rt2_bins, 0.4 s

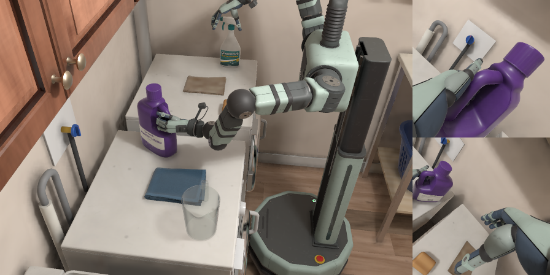R 429 -77 427, 0 0 -100, 100 0 0, 81, tips 13 -10 103, 18 89 104, 3 90 105, -11 90 102. L 639 162 171, 70 -72 -1, -72 -70 0, 0, tips 55 -80 67, 19 -50 76, 5 -48 76, -10 -49 77. Camera 307 1347 1068, 11 -76 -64, -99 -14 0

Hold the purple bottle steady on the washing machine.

0 128 128 128 128 128 128 0 128 128 128 128 128 128 128 128 128 128 128 128 128 128 127 129 128 128 255 128 128 128 128 130 125 128 130 125 128 131 124
